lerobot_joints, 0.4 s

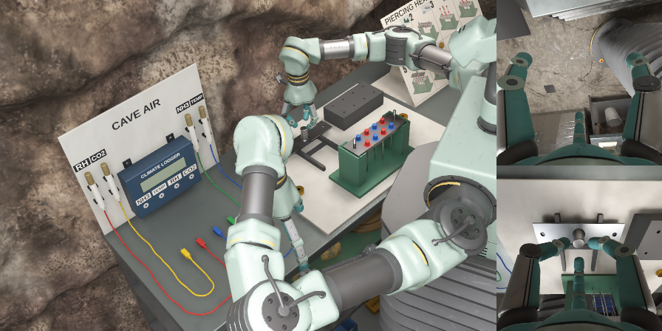R joints 75 39 -72 76 -143 116 -44, 584 -290 98, 0 -1 -100, -77 -64 1, 33, tips 0 -25 147, 21 12 147, -21 12 147. L joints 122 64 -86 127 -109 135 -73, 324 300 346, 0 0 -100, 0 -100 0, 142, tips 0 82 147, 71 -41 147, -71 -41 147. Torso joints 427. Base. Camera -70 863 1159, 45 -59 -67, -86 -50 -14
{"right_j1.pos": 74.9, "right_j2.pos": 38.7, "right_j3.pos": -72.5, "right_j4.pos": 75.7, "right_j5.pos": -142.5, "right_j6.pos": 116.4, "right_j7.pos": -44.0, "right_grip.pos": 23, "right_thumb_x.pos": 0.0, "right_thumb_y.pos": -24.6, "right_thumb_z.pos": 146.7, "right_index_x.pos": 21.3, "right_index_y.pos": 12.1, "right_index_z.pos": 146.7, "right_middle_x.pos": -21.3, "right_middle_y.pos": 12.0, "right_middle_z.pos": 146.7, "left_j1.pos": 121.7, "left_j2.pos": 64.4, "left_j3.pos": -86.4, "left_j4.pos": 127.3, "left_j5.pos": -109.2, "left_j6.pos": 135.1, "left_j7.pos": -72.5, "left_grip.pos": 100, "left_thumb_x.pos": 0.0, "left_thumb_y.pos": 82.0, "left_thumb_z.pos": 146.6, "left_index_x.pos": 71.1, "left_index_y.pos": -41.1, "left_index_z.pos": 146.5, "left_middle_x.pos": -71.1, "left_middle_y.pos": -41.0, "left_middle_z.pos": 146.5, "t1.pos": 427.1, "forward.pos": 0.0, "left.pos": 0.0, "turn_left.pos": 0.0}

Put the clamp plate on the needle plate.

{"right_j1.pos": 71.8, "right_j2.pos": 38.4, "right_j3.pos": -71.7, "right_j4.pos": 75.2, "right_j5.pos": -142.9, "right_j6.pos": 113.0, "right_j7.pos": -42.1, "right_grip.pos": 23, "right_thumb_x.pos": 0.0, "right_thumb_y.pos": -24.2, "right_thumb_z.pos": 146.5, "right_index_x.pos": 21.3, "right_index_y.pos": 11.9, "right_index_z.pos": 146.9, "right_middle_x.pos": -21.6, "right_middle_y.pos": 12.1, "right_middle_z.pos": 146.9, "left_j1.pos": 121.7, "left_j2.pos": 64.4, "left_j3.pos": -86.4, "left_j4.pos": 127.3, "left_j5.pos": -109.2, "left_j6.pos": 135.1, "left_j7.pos": -72.5, "left_grip.pos": 100, "left_thumb_x.pos": 0.0, "left_thumb_y.pos": 82.0, "left_thumb_z.pos": 146.6, "left_index_x.pos": 71.1, "left_index_y.pos": -41.1, "left_index_z.pos": 146.5, "left_middle_x.pos": -71.1, "left_middle_y.pos": -41.0, "left_middle_z.pos": 146.5, "t1.pos": 427.1, "forward.pos": 0.0, "left.pos": -0.3, "turn_left.pos": 0.0}
